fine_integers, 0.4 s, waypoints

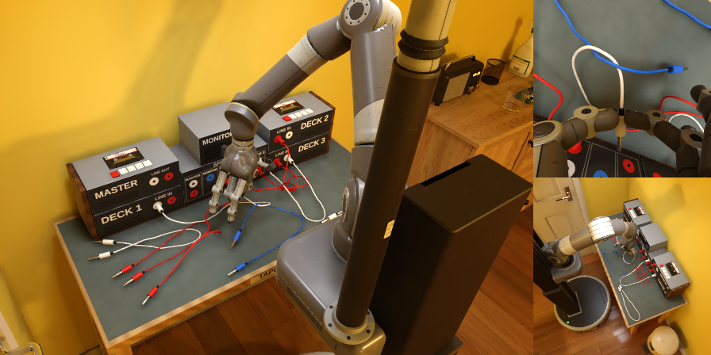R 516 33 89, -3 6 -100, -45 89 6, 4, tips 0 -16 157, 30 95 176, 0 12 160, -30 95 176. Camera -363 570 996, 63 -45 -63, -55 -83 4
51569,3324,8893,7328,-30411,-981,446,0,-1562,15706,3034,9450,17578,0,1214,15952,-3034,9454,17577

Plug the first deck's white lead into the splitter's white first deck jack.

55663,1020,10042,931,-31392,-868,0,0,114,14617,3034,9459,17570,0,-1525,14049,-3034,9464,17568
